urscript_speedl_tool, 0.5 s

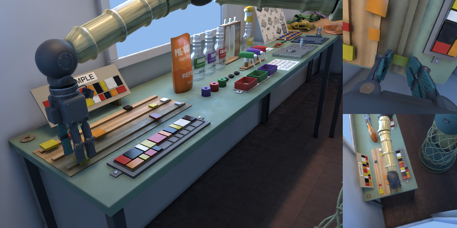R -259 369 609, 0 100 0, 75 0 -67, 47. Camera 414, -3 43 90, 100 7 0

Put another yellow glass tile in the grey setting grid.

speedl(in_tool([0.000, 0.000, 0.013, 0.00, 0.00, 0.00]), a=5)
rq_move(149)
